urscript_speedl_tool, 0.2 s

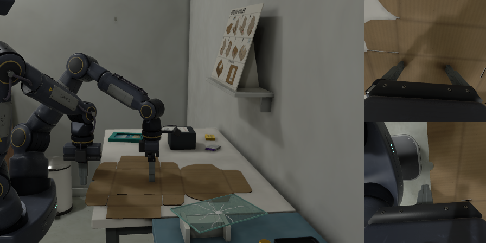R -303 472 1191, 0 100 0, 100 0 7, 0. L -94 482 1311, 1 100 0, 7 0 -100, 110. Base. Camera 496, 1 22 98, 100 -3 0

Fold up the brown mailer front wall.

speedl(in_tool([0.002, 0.000, 0.008, 0.00, 0.00, 0.00]), a=5) # right
rq_move(255) # right
speedl(in_tool([-0.001, -0.001, 0.005, 0.00, 0.00, 0.00]), a=5) # left
rq_move(0) # left
set_base([0.000, 0.000, 0.00])
